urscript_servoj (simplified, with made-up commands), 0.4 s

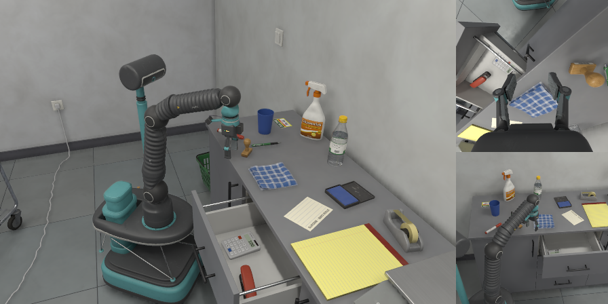R joints 8 3 69 1 107 -5, 471 -56 944, 3 1 -100, 5 100 1, 61. Torso joints 141. Camera 858 -1201 1675, -28 81 -52, 94 33 0
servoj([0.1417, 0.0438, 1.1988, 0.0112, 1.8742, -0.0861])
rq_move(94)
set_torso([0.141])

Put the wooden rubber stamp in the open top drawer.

servoj([-0.0920, 0.0741, 1.0752, 0.0137, 1.9353, 0.2265])
rq_move(106)
